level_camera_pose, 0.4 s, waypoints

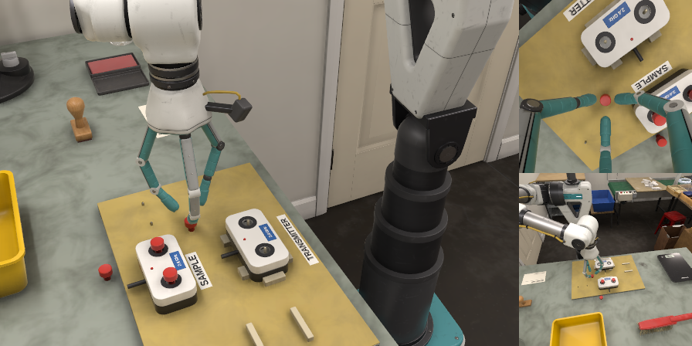R -106 529 617, 0 100 0, -67 0 -74, 29, tips 0 -21 199, 18 10 200, -19 11 199. Camera 587, -1 61 79, 100 1 0
R474632404500600500433500426029t500500500i500500500m500500500

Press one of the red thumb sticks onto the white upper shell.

R474638404499600500433500426030
